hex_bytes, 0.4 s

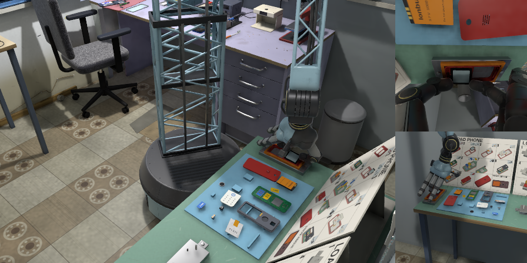R 319 765 876, 16 94 32, -76 -9 64, 32, tips 0 -29 158, 30 114 166, 0 27 160, -30 114 166. Camera 798, 0 61 79, 100 0 0

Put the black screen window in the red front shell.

80B7EE80A800800800CC3800800800800800800800800800800800800
